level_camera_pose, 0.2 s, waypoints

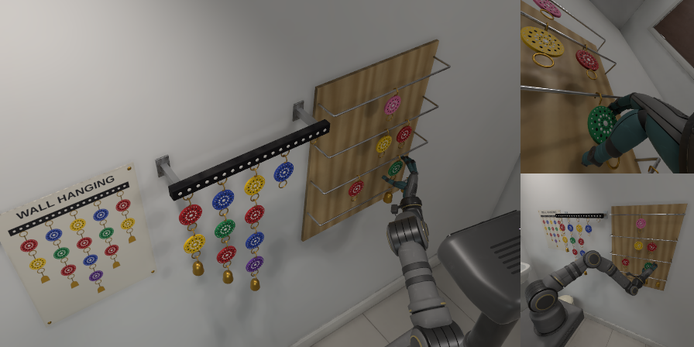R 434 1141 1221, -55 1 84, 64 -64 42, 72, tips 13 -3 105, 18 82 106, 3 82 106. Base. Camera 2167, 0 69 72, 100 -1 0
R608785555445501584564436542072t500500500i500500500m500500500 B500500500

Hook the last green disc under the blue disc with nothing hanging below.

R606785559445501584564436542073
